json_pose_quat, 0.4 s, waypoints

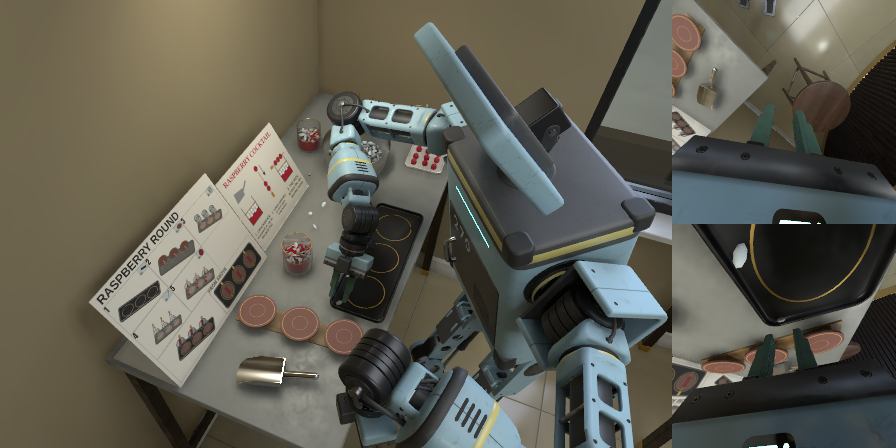R 359 -104 911, 32 41 -85, -79 62 0, 26. L 415 332 1183, 0 0 -100, -1 100 0, 27. Base. Camera 529 609 1970, -15 -66 -74, -98 20 1
{"right": {"position": [0.359, -0.104, 0.911], "rotation": [0.242, -0.421, 0.866, 0.118], "gripper": 0.026}, "left": {"position": [0.415, 0.332, 1.183], "rotation": [0.001, -0.004, 1.000, -0.002], "gripper": 0.027}, "base": [0.000, 0.000, 0.000]}

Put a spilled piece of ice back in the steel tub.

{"right": {"position": [0.359, -0.103, 0.891], "rotation": [0.252, -0.436, 0.855, 0.124]}}
